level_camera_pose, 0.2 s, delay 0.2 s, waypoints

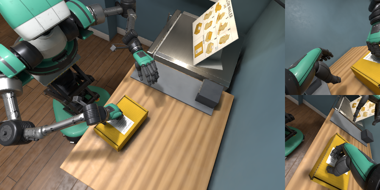R -109 775 292, -10 99 -14, 59 17 79, 38, tips 15 20 125, 21 73 125, 4 73 125, -13 75 122, -28 77 109. L 59 680 456, 25 77 -59, -43 64 64, 78, tips 15 0 125, 21 -93 126, 4 -93 125, -12 -94 122, -27 -92 108. Base. Camera 1724, 6 87 48, 100 -6 0
R473694323490599486559517579038t500500500i500500500m500500500r500500500l500500500 L515670364525577441457564564078t500500500i500500500m500500500r500500500l500500500 B500500500

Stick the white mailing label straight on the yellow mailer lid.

R473694323490599488560516579039i500502500m500501501r500501500l500501500 L519669366528578444460563567087t500506500i500493500m500493500r500493500l499493497 B499500500
